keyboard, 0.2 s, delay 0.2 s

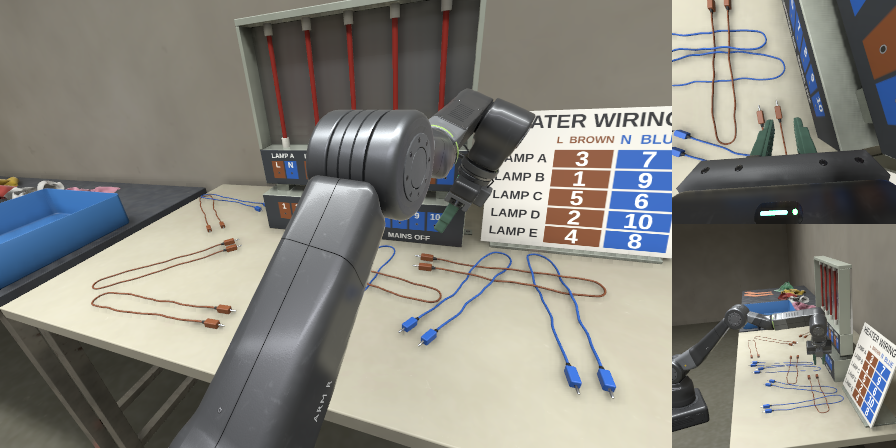R 203 334 626, -37 91 21, 50 0 87, 27. Base. Camera 430, -4 45 89, 100 9 0

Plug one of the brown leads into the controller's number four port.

> f1
